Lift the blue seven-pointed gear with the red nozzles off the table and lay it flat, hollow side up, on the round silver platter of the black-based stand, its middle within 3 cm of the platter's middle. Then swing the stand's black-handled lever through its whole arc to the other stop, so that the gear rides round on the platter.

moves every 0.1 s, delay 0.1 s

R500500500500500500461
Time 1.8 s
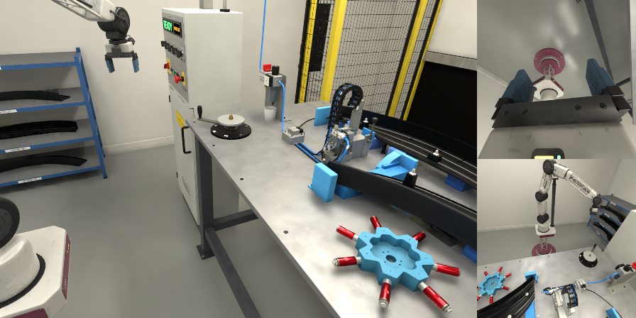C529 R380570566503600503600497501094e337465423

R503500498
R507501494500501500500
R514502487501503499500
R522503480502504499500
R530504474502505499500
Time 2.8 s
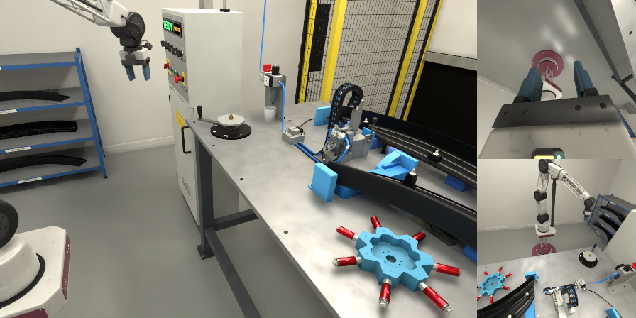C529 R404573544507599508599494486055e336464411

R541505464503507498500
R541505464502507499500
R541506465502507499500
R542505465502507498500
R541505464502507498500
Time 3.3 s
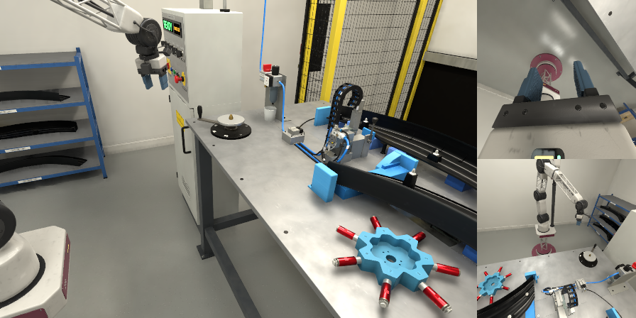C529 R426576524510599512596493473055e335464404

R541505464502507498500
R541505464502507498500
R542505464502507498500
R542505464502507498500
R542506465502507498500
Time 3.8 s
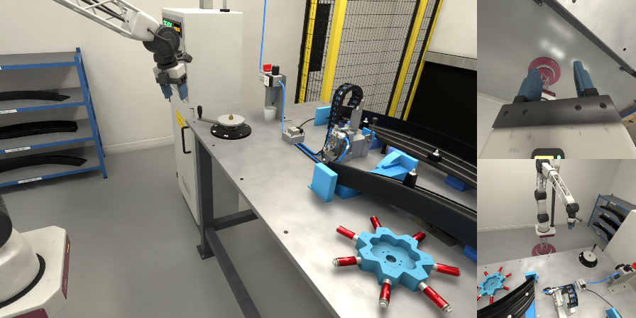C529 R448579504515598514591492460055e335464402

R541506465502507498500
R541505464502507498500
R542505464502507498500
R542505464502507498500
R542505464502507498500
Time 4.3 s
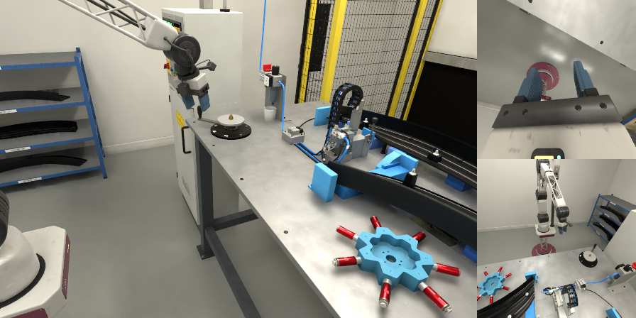C529 R470581485519597516585492449055e340465403

R542505464502507498500
R542506465502507498500
R542506465502507498500
R542505464502507498500
R542505464502507498500
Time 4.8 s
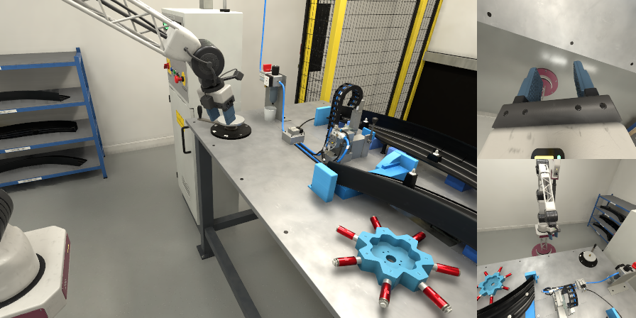C529 R492584465524595518578492437055e349466404

R542506464502507498500
R541506464503507498500
R542505464503507498500
R542505464502507498500
R542505464502507498500
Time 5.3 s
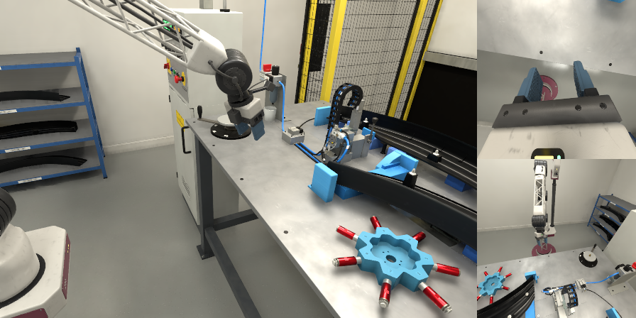C529 R514587445530594519569493428055e362468404

R541505464502507499500
R541506464502507499500
R541505465502507498500
R541506464502507498500
R542505464502507498500
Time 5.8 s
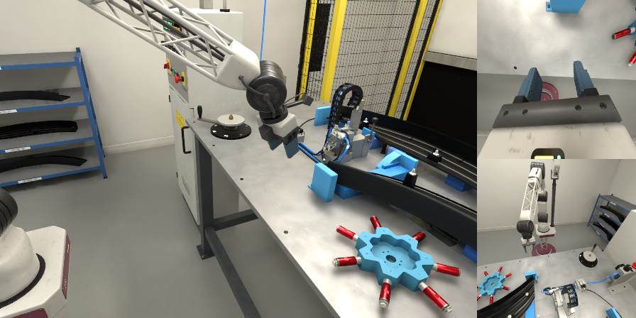C529 R536590426534592519559495419055e379473402

R542506464503507498500
R541507465503508498500
R541509465503508498500
R542510466502508498500
R542514467503509497500
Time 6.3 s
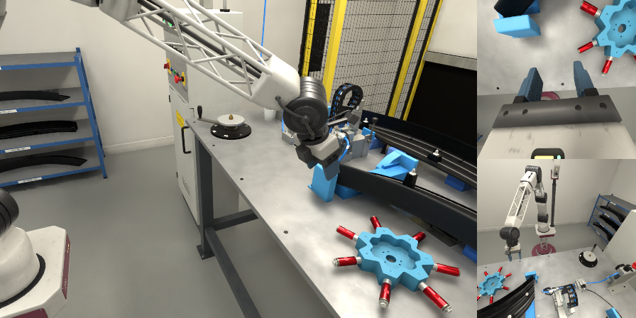C529 R558593406539590519547498412055e396479397

R541517468503510497500
R540521471502508498500
R539526474501504499500
R534530481
R526531489
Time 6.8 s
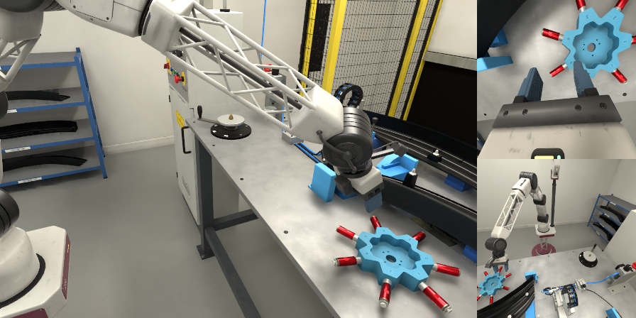C529 R580605390544588517536500407055e416489391

R517526495
R509520499
R504511501
hold
R500500500
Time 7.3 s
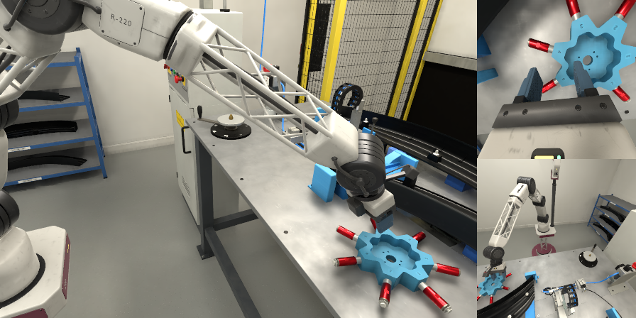C529 R586615388544588517536500407055e427497389

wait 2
R501501500
R504504499
R506509499
R507517498
R506523498
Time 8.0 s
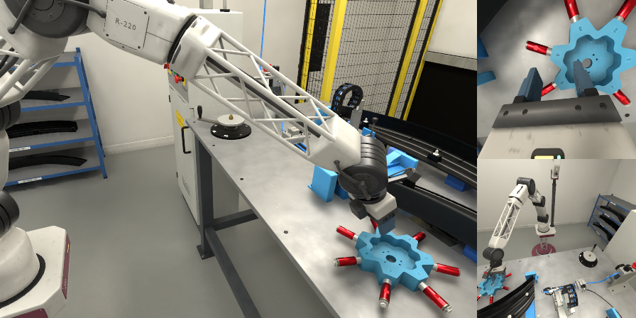C529 R588618388544588517536500407055e428498389

R504522499
R502518500
R500515500
R500512500
R500506500
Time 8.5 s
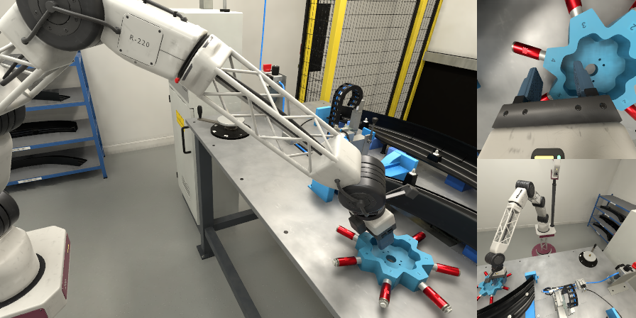C529 R589628387544588517536500407055e433503388

hold
hold
R500500500500500500460
R500500500500500500460
R500500500500500500460
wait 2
R500500500500500500460
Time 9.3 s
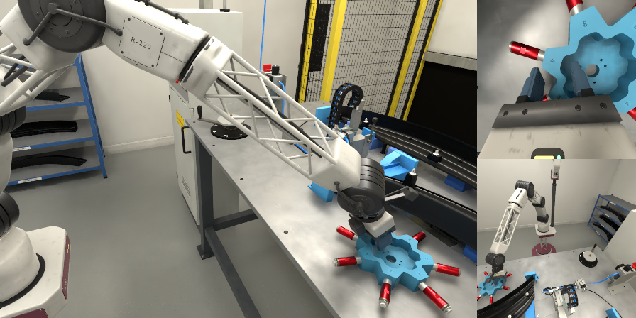C529 R590629387544588517536500407041e434504388

hold
hold
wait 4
R500495500
R500489500
R500479500
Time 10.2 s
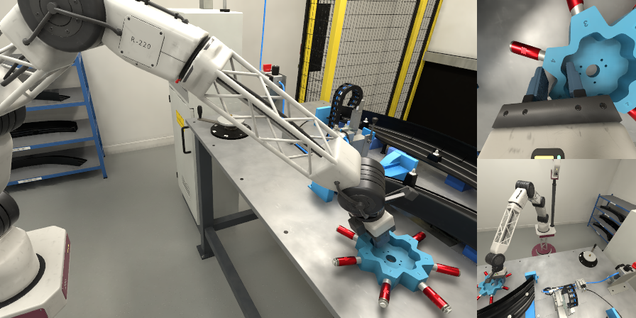C529 R589628387544588517536501407034e434503388

R500471500
R500460500
R500456499
R500459499499500499500
R500467500
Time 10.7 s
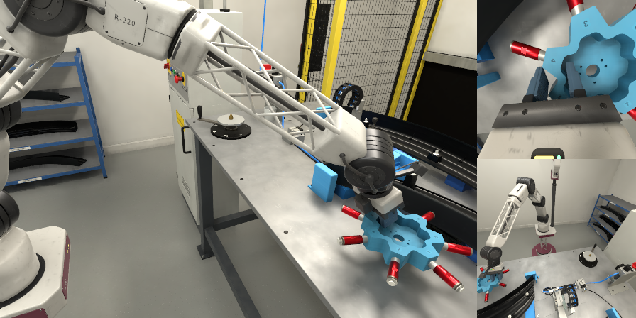C529 R589610387544588517535501406034e428498389

R500476500
R500485500
R500493500
hold
hold
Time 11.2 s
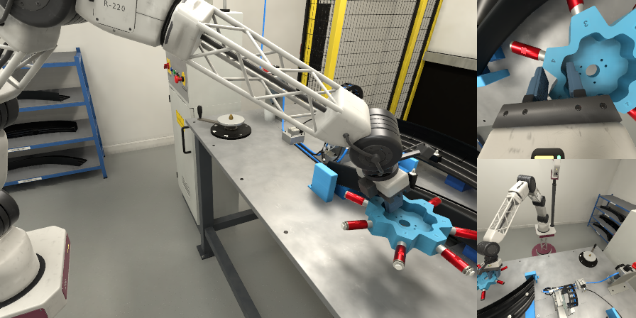C529 R589601387544588517535501406034e424494389

R497495504
R494491510
R488487519498499499500
R483486527498498499500
R478486537499496500500
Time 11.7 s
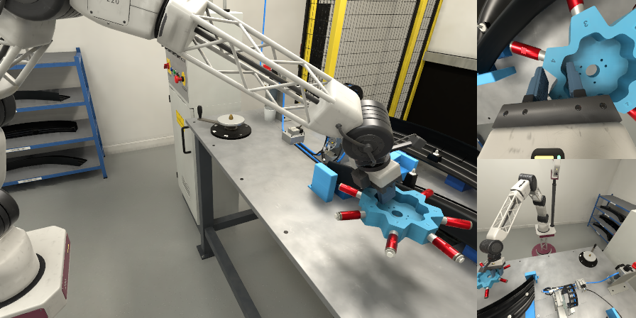C529 R586598393545588517536500407034e421492391

R474489544500495500500
R472492547499495500500
R471496548499495500500
R471498548499495500500
R471497548499496500500
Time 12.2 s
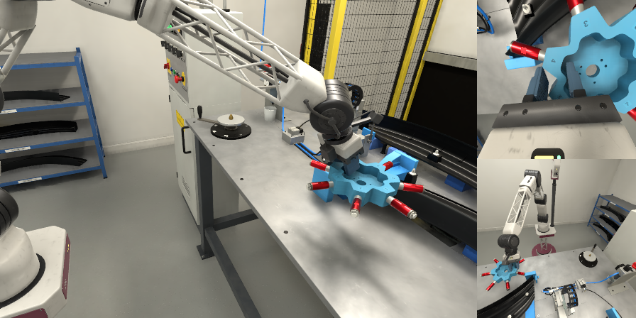C529 R572594418543588521544500410034e410485399

R471498548499496500500
R471498548500495499500
R471500548500494499500
R471499547499495500500
R470499547499495500500
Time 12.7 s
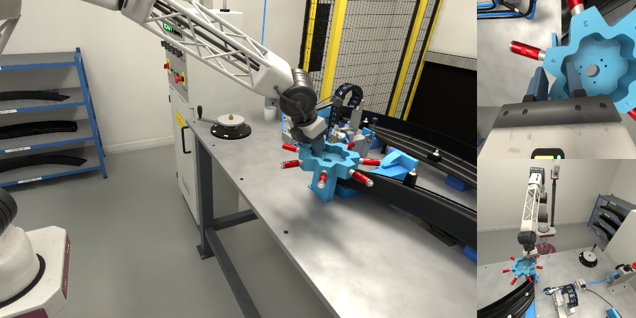C529 R556594444541588525552500415034e399481407

R471497548499494500500
R471499548499494500500
R471499547500494500500
R471498547500495499500
R471499548499495499500
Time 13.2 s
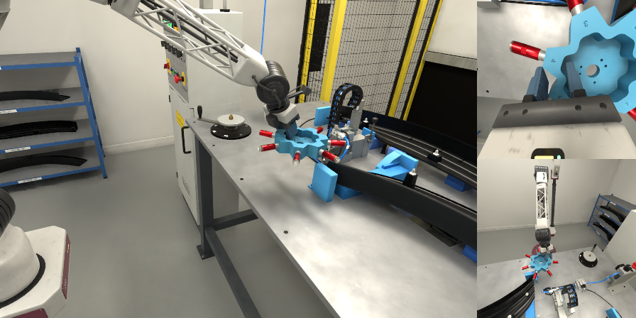C529 R541594470537588529560500420034e390478414

R471499548499494500500
R470499547500494500500
R470498547500494500500
R470498548499494499500
R471499548499494499500
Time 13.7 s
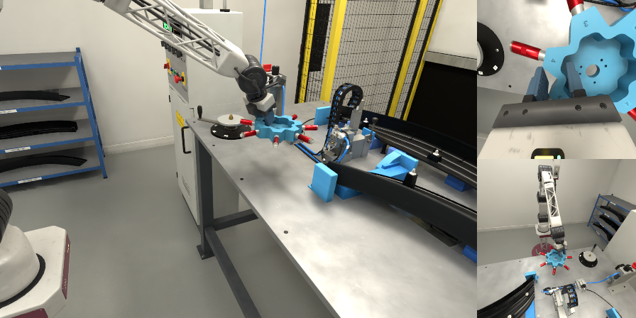C529 R525594496534588532568500427034e384476421

R471499547500494500500
R471499547500494500500
R471498547499494499500
R471498548499494499500
R471498548500494499500
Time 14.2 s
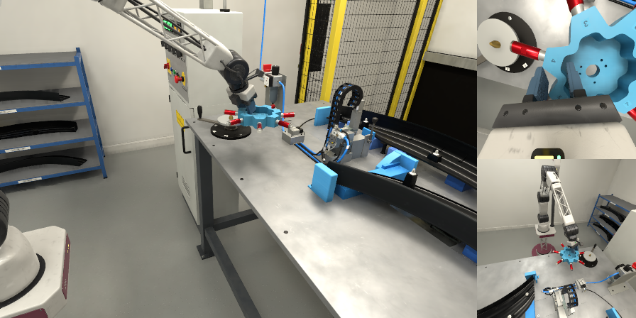C529 R509594522531588535576500435034e379476428

R471499548500494500500
R471499547500494500500
R471500547499494499500
R471501547499494499500
R472505547500493499500
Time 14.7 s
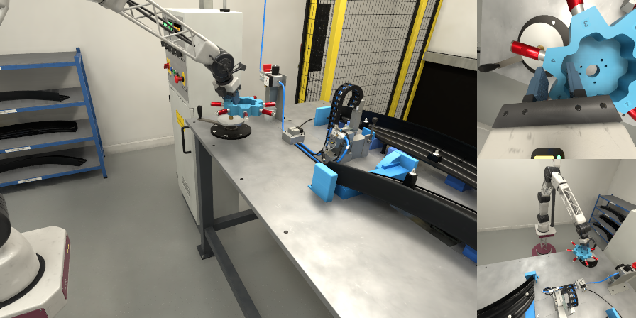C529 R494594548526589538583500444034e377477437

R473510545500494499500
R477515538500496500500
R481516531500497500500
R488514521
R493509512500499499500
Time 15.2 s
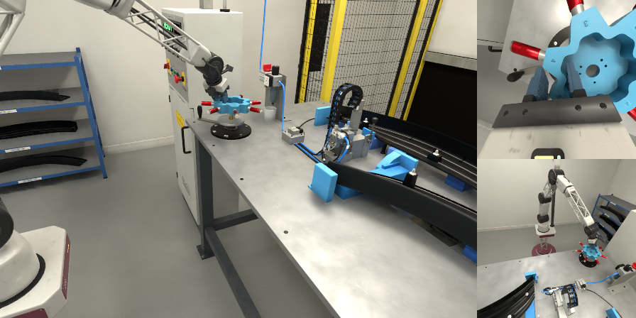C529 R482602569522589541587501451034e378481448

R497504505
hold
hold
R500499499
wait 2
R501503499
R501507498500500498500
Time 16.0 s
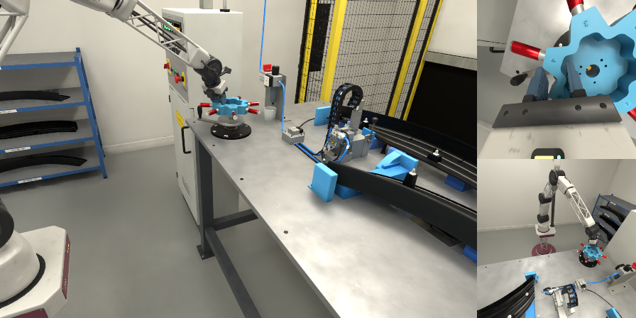C529 R480604571522588541588501452034e378482450

R501510498
R501510498
R500511499
R500509499
R500509500
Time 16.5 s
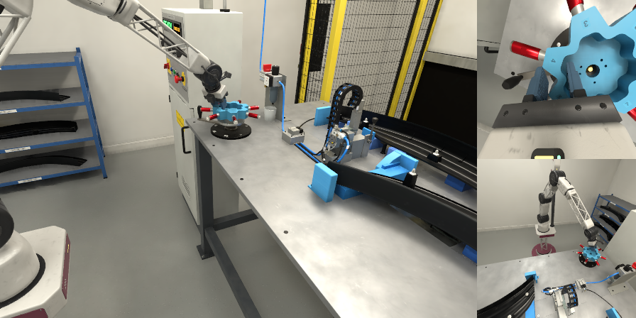C529 R481609571523588542588500452034e379484451

R500508500
R500508499
R500506499
hold
R500501500
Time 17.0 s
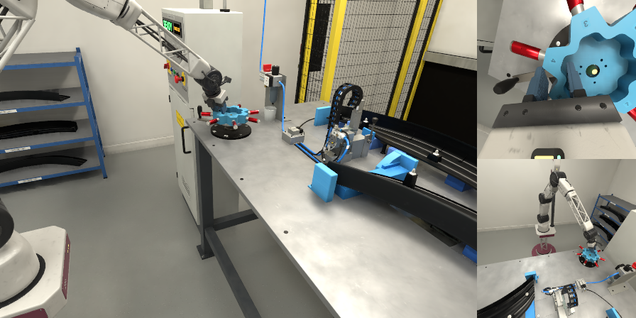C529 R481614571523588541588500452034e381485453

hold
hold
R500499500
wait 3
R500500500500500500516
hold
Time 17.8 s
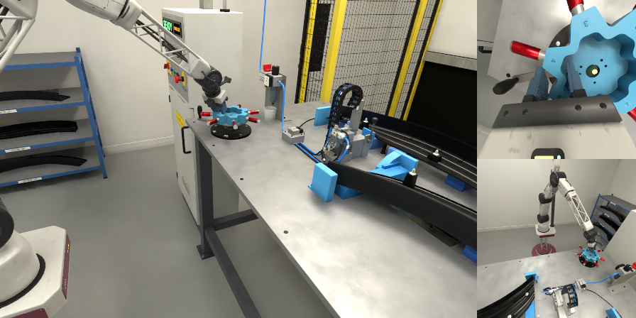C529 R481614571523588541588500452034e381485453

hold
hold
hold
hold
hold
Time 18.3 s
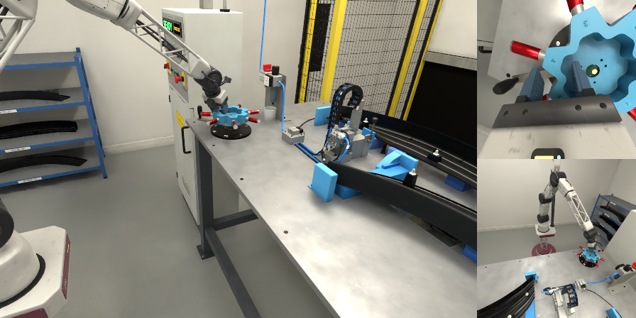C529 R481614571523588541588500452050e381485453

hold
R500496500
R500489500
R500478501
R497471502
R486470507499498501500
R474476512499497501500
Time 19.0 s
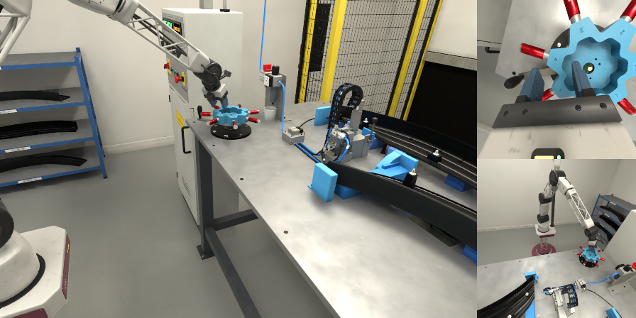C529 R480605571523588541588500452050e378483450

R463485518499496501500
R458496520498495501494
R460509519498495501500
R467518516498496501500
R480527509
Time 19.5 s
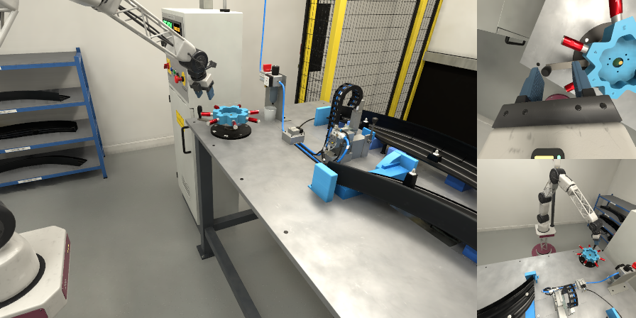C529 R462600580519590540591500459049e370480450

R492533504
R499532501
R500526500
R500518500
R500514500
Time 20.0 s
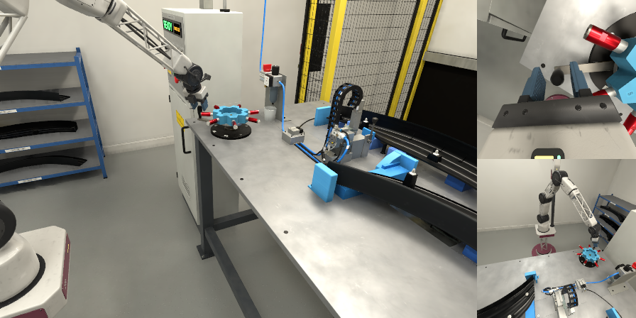C529 R457615583517590540592500460044e372484457

R500508500
hold
hold
R500500500500500500493
hold
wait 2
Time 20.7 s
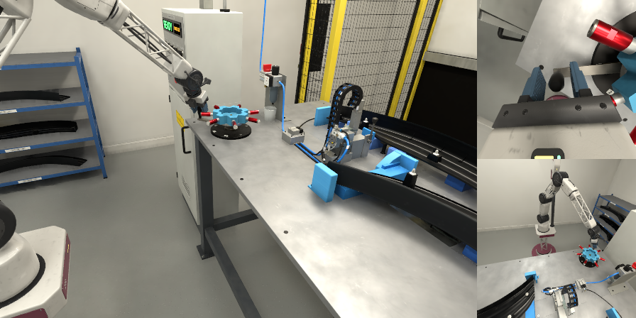C529 R457619583517590540592500460044e373485458

R500500500500500500493
hold
R500500500500500500493
hold
R500500500500500500493
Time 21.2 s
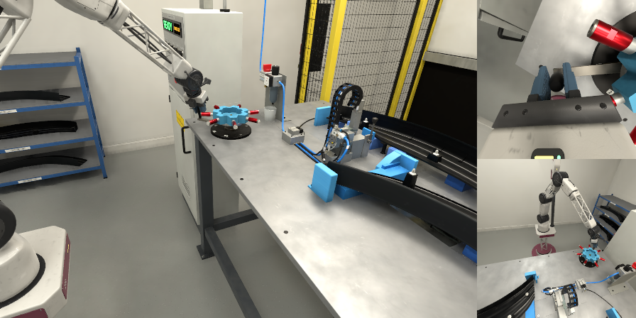C529 R457619583517590540592500460024e373485458

hold
R500500500500500500493
R500500500500500500504
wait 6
R498500495
R496501490
R494501482500499500500
R492501473
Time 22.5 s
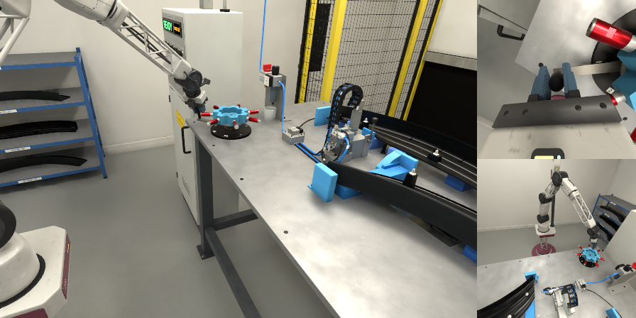C529 R456619581517590540592500461023e373484457

R493501464500499500500
R495501457500498500500
R500501454
R505501453500499500500
R512500454500498500500
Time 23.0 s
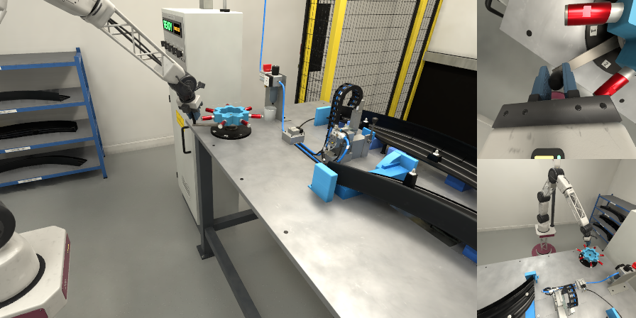C529 R452619562516590541593500464022e367479444

R517500456499498500500
R523500458499499500500
R527500461500499500500
R532500465500499500500
R535500469500498500504
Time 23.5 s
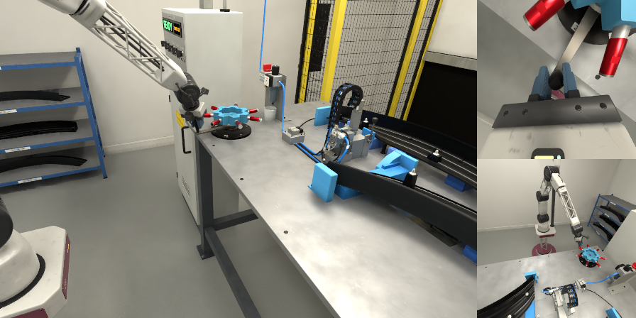C529 R460619539514590541595500468022e366477432

R536500474
R535500479500499500500
R530500485500499500504
R524500490
R517500494500500500500
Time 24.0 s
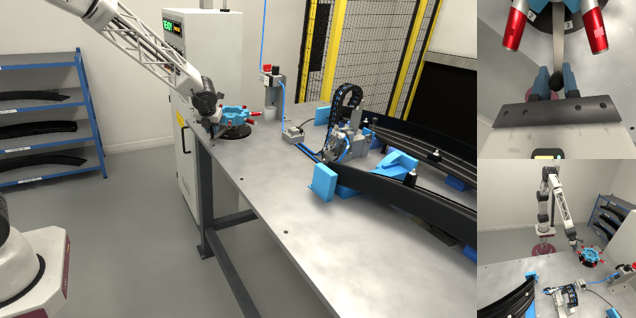C529 R477619526512590542596500472023e373479429

R513501496
R511500497500500500504
R509500498
R505500499
hold
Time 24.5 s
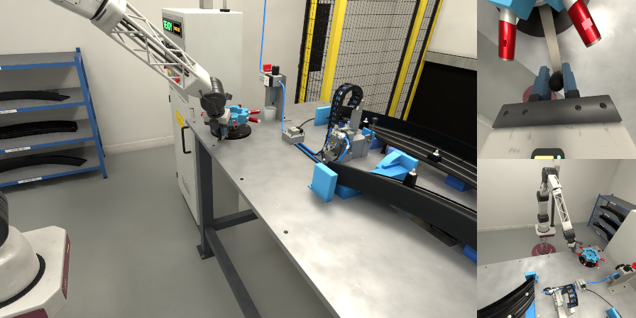C529 R484619523512590542596500472022e377480430

hold
hold
hold
R500500500
hold
hold
hold
R500500500500500500520
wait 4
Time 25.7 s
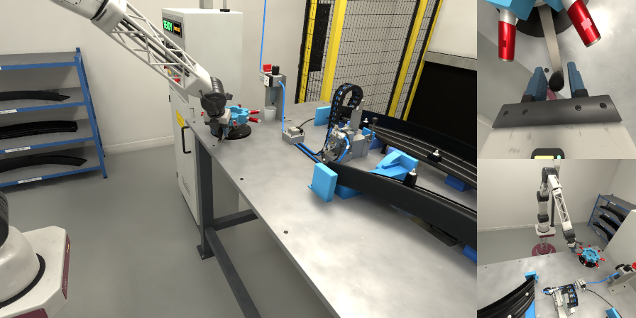C529 R484619523512590542596500472042e377480430

hold
R500498500
R501494499
R501488497
R500480495
R498471494
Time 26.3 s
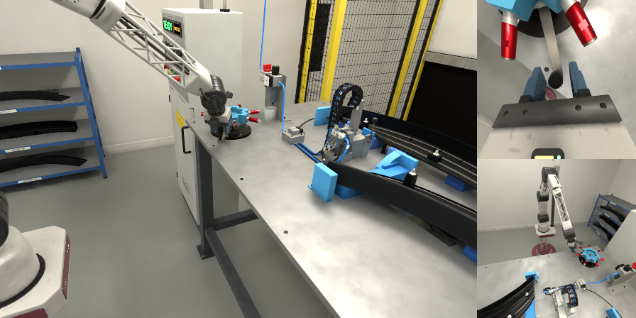C529 R485616523512590542596500472042e376479429

R497464492
R497461489
R497459486
R496459486
R497465487
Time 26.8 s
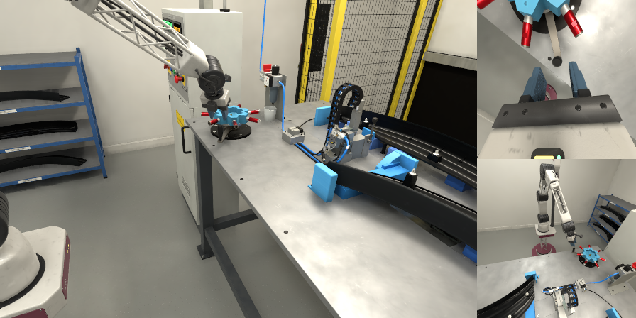C529 R483598518513590542596500472042e365473421

R498473490
R498482494
R498489497
R499496498
hold
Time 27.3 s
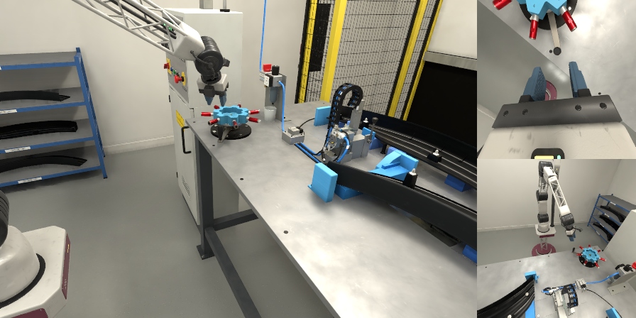C529 R482584513512590542596500472042e358470415

hold
hold
hold
hold
hold
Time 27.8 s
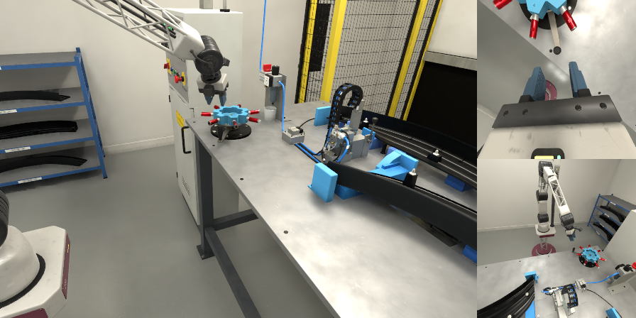C529 R482584513512590542596500472042e358470415

hold
hold
hold
hold
hold
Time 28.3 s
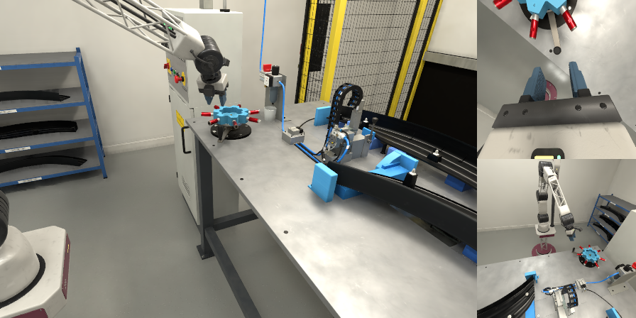C529 R482584513512590542596500472042e358470415

done
